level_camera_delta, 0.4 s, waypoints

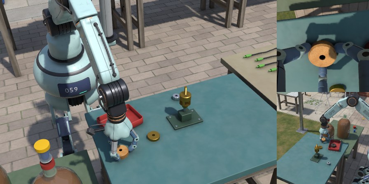R -106 855 812, 0 100 0, 27 0 96, 49, tips 0 -34 146, 28 16 146, -28 16 146. Camera 871, -3 60 80, 100 5 0

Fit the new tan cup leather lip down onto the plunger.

R500487500500500500484t500508498i490494497m509495497
